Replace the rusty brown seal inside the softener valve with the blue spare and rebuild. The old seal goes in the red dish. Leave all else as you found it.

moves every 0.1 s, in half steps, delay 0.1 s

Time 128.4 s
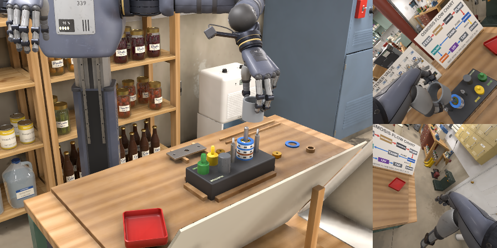C522 R415551500500600501503501400096t515488623i521606624m504606625r487607622l472604602e334510534 L546592504500600500460500592047t515486624i524423625m507423625r490459558l479460553e551541605

L551588461
L550590463
L548590464r499498499e492510445
L546590465
L536588471
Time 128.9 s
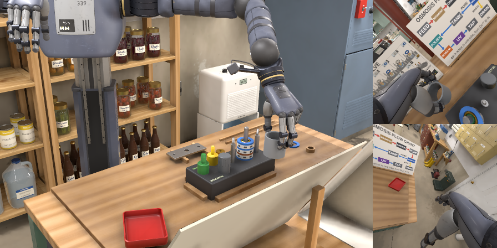C522 R415551500500600500503500400096t515488623i521606624m504606625r487607622l472604602e334510534 L559616494499600501460499592047t515486624i524423625m507423625r490457556l478459551e548544591

L522586482
L511564494
L503540500
L498518501
hold
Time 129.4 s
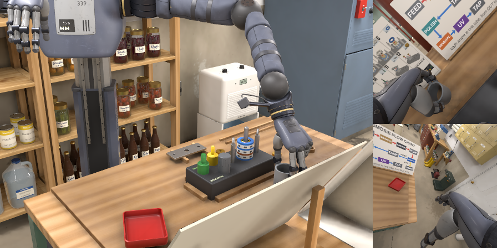C522 R415551500500600501503501400096t515488623i521606624m504606625r487607622l472604602e334510534 L564633490500600500460500592047t515486624i524423625m507423625r490457556l478459551e546549584

hold
hold
Lt501488499i499506500m500506499
L501498502t501500500i500501500m500501500
Lt500501500i500499500m500499500
L500494500t500502500i500497500m500497500
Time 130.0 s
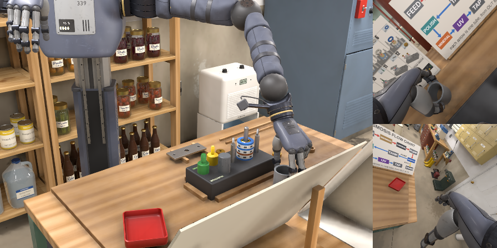C522 R415551500500600501503501400096t515488623i521606624m504606625r487607622l472604602e334510534 L564633490500600500460500592051t516488624i524422625m507422625r490457556l478459551e546549584

L499474498t500503500i500496500m500496500
L498450501i500496500m500496500
L484428513500506500500
L468416524500512500500r500501502l500501501
L449420539500518500500t499500500m500499500r500502506l501502505
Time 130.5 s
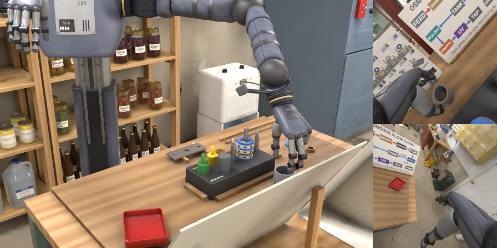C522 R415551500500600501503501400096t515488623i521606624m504606625r487607622l472604602e334510534 L561619493500600500464500593058t516491624i524418625m507417625r490457556l478459551e549545592

L435430550500522500500t499499500i499499500r500501504l500501504
L431436555500524500500r501503504l501502504
L430442554501526502500r501502504l501501504
L438472547501522502500l501500504
L450508537501518502500r500500502
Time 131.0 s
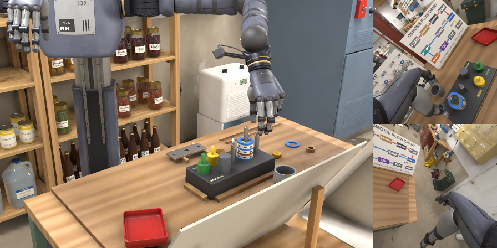C522 R415551500500600501504501400096t515488623i521606624m504606625r487607622l472604602e334510534 L544603506501600500484501599058t515490624i524417625m507417625r491461564l479461558e551542609

L471536521501510502500r499500502
L489544506l500500501
L498532501r500499501
L500512500r500499501
hold
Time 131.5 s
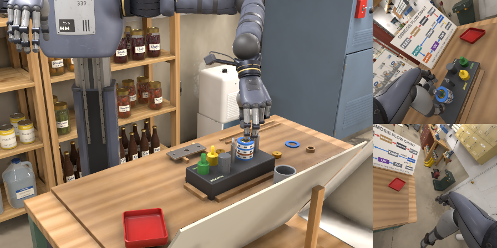C522 R415551500499600501503501400096t515488623i521606624m504606625r487607622l472604602e334510534 L540611509500600500488500599058t515490624i524417625m507417625r490460565l479461560e551542610

hold
hold
L500516500500502500500t500496500i500504500m500504500
L502532499t500495500i500505500m500505500
L500538500t500495500i500505500m500505500
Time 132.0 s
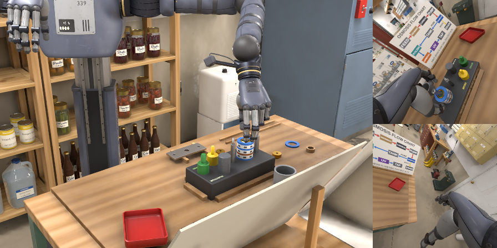C522 R415551500500600501503501400096t515488623i521606624m504606625r487607622l472604602e334510534 L540614509500600500489500599052t515487624i523420625m507420625r490460566l479461560e551543609

L500534500t500496500i500505500m500505500
L500520500t500496500i500505500m500505500
L500506500t500496500i500505500m500505500
Lt500496500i500505500m500505500
Lt500496500i500505500m500505500
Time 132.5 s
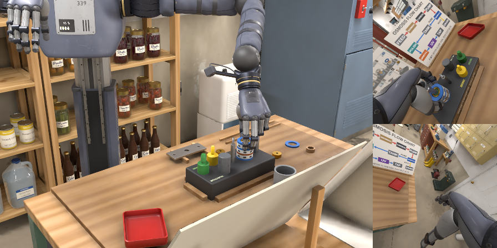C522 R415551500500600501503501400096t515488623i521606624m504606625r487607622l472604602e334510534 L540619509500600500489500599039t515482625i524427626m507428626r490460566l479461560e551543607

Li500502499m500502499
L498500501t501488498i499506499m500505498r500500498l500500498
L498496501t502479496i499510498m499509497r500500497l501500497
L498478501t502477494i499511497m499511496
L500452500t502477494i499513497m499513496r500500497l501499497
L499420498t502477494i499514497r500500497
L496412508500498500500l500500498
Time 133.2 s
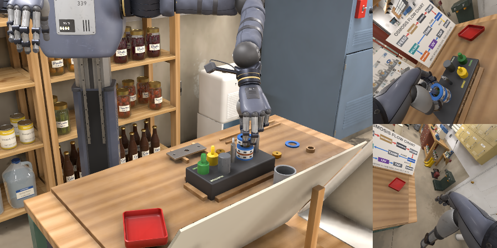C522 R415551500499600501503501400096t515488623i521606624m504606625r487607622l472604602e334510534 L540612509500600500489500599036t515479624i524428625m506429625r490460562l479460556e551542610

L495448538500488500500r500500497l500500498
Re500500500 L494496569500480500500e497502567
L493532587500474500500t502476494m500511497r500499497l500499498
L492548592500472500500
L490556593501472502500
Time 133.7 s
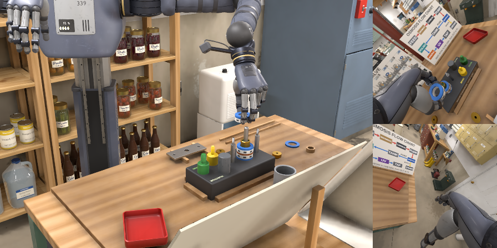C522 R415551500500600501504501400096t515488623i521606624m504606625r487607622l472604602e334510534 L539607523501600499474501597036t515479624i524429625m506429625r490459558l478459553e550542626

L487556590501474502500i498513497r500499499l500499498
Re500500500 L489554588501474502500e484500559
L490554590500474500500e482504558
Re500504500 L490554590500472500500r499499499e481506553
Re499502498 L491556587503474500500e481506546
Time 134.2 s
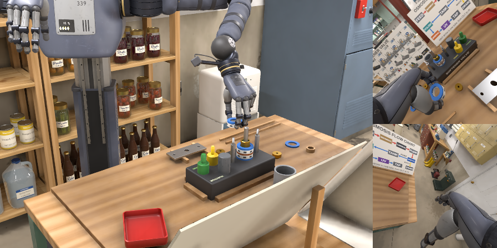C522 R415551500500600501503501400096t515488623i521606624m504606625r487607622l472604602e334511534 L536622548500600499451501587036t515479624i524428625m506429625r490458557l478458551e545542642

Re499498498 L494562569500480500500e490506523
L495566548500486500500e501500492
L497554525500492500500e510496474
L501536507e511496473
L500518500
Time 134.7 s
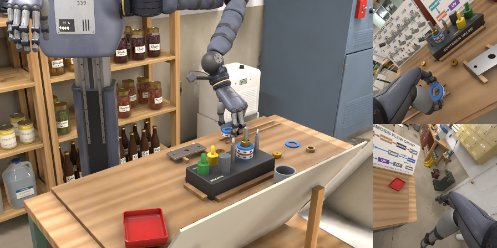C522 R415551500500600501504501400096t515488623i521606624m504606625r487607622l472604602e334510534 L534637561500600499439501579036t515479624i524428625m506429625r490458556l478458551e545542642

L500504500
hold
hold
L500500500t501482496i499510498m500509497
Lt500494499i500503499m500503499e505494493
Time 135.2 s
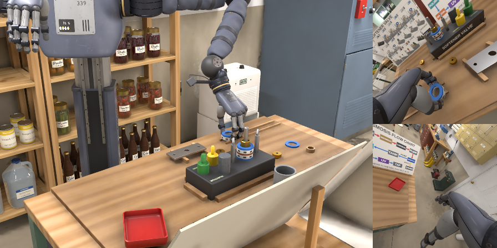C522 R415551500500600501503501400096t515488623i521606624m504606625r487607622l472604602e334510534 L534638561500600499439501579036t515480624i524428625m506429625r490458556l478458551e546542641

L500498500t500501500i500499500m500499500
L500494500t500502500i500498500m500498500e499490493
L500474500t500503500i500497500m500497500
L499452496t500503500i500496500m500496500
L502434478500506500500t500507500i500492500m500491500r500500503l500502504
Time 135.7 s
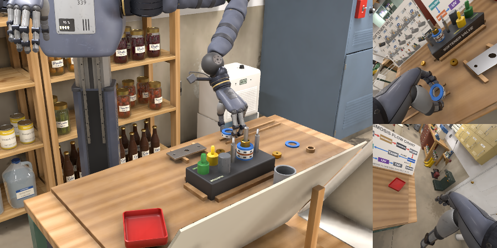C522 R415551500499600501504501400096t515488623i521606624m504606625r487607622l472604602e334510533 L535633561500600499439500579043t515483625i524425625m506425625r490458556l478458551e545538642

L504422453500514500500t500505500m500493500r500501504l500501503
L507424433500520500500r500500505l501502506
L507432420500524500500r500500504l501501504
L509436413500526500500r500500504l500500503e514506463
L509436413500526500500r500500502l500500502
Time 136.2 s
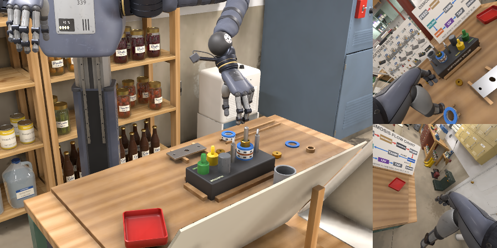C522 R415551500500600501503501400096t515488623i521606624m504606625r487607622l472604602e334510534 L536614543500600500454500589055t515488625i524418625m506418625r490458563l478461557e547535638

L508434414500526500500r500500502
L506434415500526500500l501500501
L508436414500526500500r500501501l501500501
L508444414500526500500r500501501
L509474416500526500500
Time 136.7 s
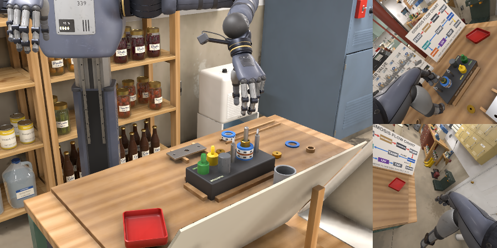C522 R415551500500600500503500400096t515488623i521606624m504606625r487607622l472604602e334510534 L539597520500600500477500597055t515489625i524418625m506418625r490459565l479461559e550539622

L508512421499524498500r500501501
L505556449499516498500
L501586479
L500582497
L500558503
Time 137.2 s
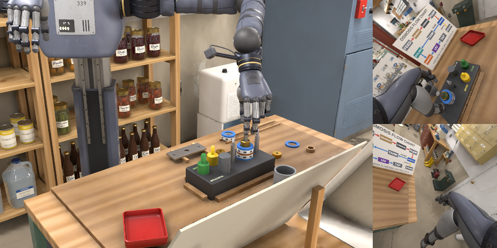C522 R415551500500600501503501400096t515488623i521606624m504606625r487607622l472604602e334510534 L540610508500600500489500599055t515489625i524418625m506418625r490460566l479461559e551542609

L500530503
hold
hold
hold
L501516502t500496500i500504500m500504500
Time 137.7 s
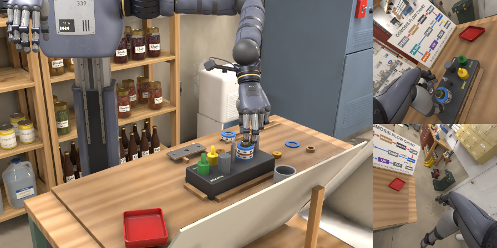C522 R415551500500600501503501400096t515488623i521606624m504606625r487607622l472604602e334510534 L540614509500600500489500599055t515489625i524418625m506418625r490460566l479461559e551543609

L501532502t500495500i500505500m500505500
L500538500t500495500i500505500m500505500
L500534500t500496500i500505500m500505500
L500522500500502500500t500496500i500505500m500505500
Lt500496500i500505500m500505500
